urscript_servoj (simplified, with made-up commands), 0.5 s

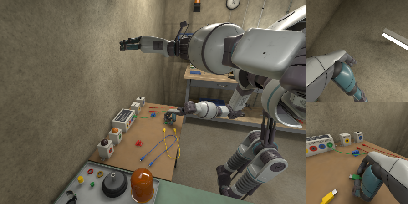R joints 2 25 -12 126 -11 -76 93, 552 -269 6, 44 28 -85, 52 -85 0, 11, tips 24 36 134, 26 81 135, 9 55 92. L joints -36 132 66 125 29 -61 169, 706 59 682, 69 -69 -24, -73 -66 -20, 119, tips 21 14 152, 30 -130 154, 6 -130 154. Torso joints 548. Base. Camera 543 801 803, 10 -87 -49, -99 -11 -1
right: servoj([0.0333, 0.4418, -0.2050, 2.1959, -0.1869, -1.3277, 1.6176])
right: rq_move(230)
right: set_thumb([0.024, 0.036, 0.134])
right: set_index([0.026, 0.081, 0.135])
right: set_middle([0.009, 0.055, 0.092])
left: servoj([-0.6218, 2.3121, 1.1513, 2.1840, 0.5009, -1.0568, 2.9410])
left: rq_move(0)
left: set_thumb([0.021, 0.014, 0.152])
left: set_index([0.030, -0.130, 0.154])
left: set_middle([0.006, -0.130, 0.154])
set_torso([0.548])
set_base([0.000, 0.000, 0.0000])

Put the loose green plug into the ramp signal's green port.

right: servoj([0.0304, 0.4462, -0.2085, 2.1848, -0.1896, -1.3102, 1.6282])
right: set_middle([0.009, 0.055, 0.093])
left: servoj([-0.6177, 2.3122, 1.1535, 2.1841, 0.5033, -1.0572, 2.9392])
set_torso([0.547])
set_base([0.000, 0.000, 0.0001])
